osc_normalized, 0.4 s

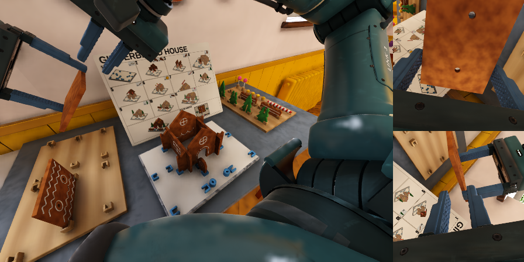R 401 -32 301, 51 61 -61, 1 70 71, 24. L 469 42 243, 0 -70 -71, 1 71 -70, 93. Base. Head -32 43. Camera 100 -44 364, 62 -39 -68, -53 -85 0

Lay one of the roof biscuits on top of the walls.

[0.032, 0.063, -0.041, -0.005, -0.007, 0.000, 0.65, 0.000, 0.000, 0.000, 0.000, 0.000, 0.000, -0.64, 0.000, 0.000, 0.000, 0.000, 0.000]
